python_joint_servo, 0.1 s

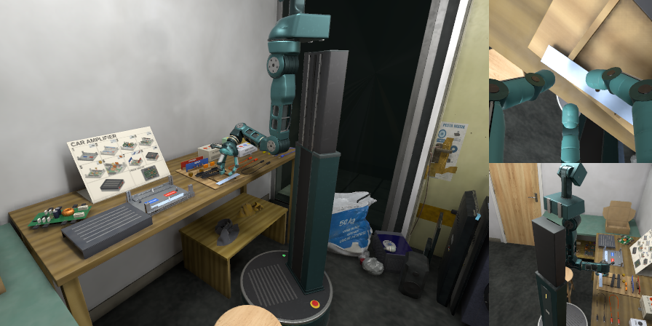R joints 66 -5 106 61 -106 94, 305 -165 907, 26 19 -95, -77 -55 -32, 37, tips 0 -27 153, 23 13 153, -23 13 152. Torso joints 792. Base. Camera 551 1041 1422, -26 -90 -35, -96 28 0
arm.servo_j([1.154, -0.080, 1.858, 1.058, -1.851, 1.642])
arm.gripper.move(0.037)
arm.move_thumb(0.000, -0.027, 0.153)
arm.move_index(0.023, 0.013, 0.153)
arm.move_middle(-0.023, 0.013, 0.152)
torso.move(0.792)
base.move(0.000, 0.000, 0.000)

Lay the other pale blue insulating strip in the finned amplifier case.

arm.servo_j([1.152, -0.083, 1.849, 1.055, -1.843, 1.632])
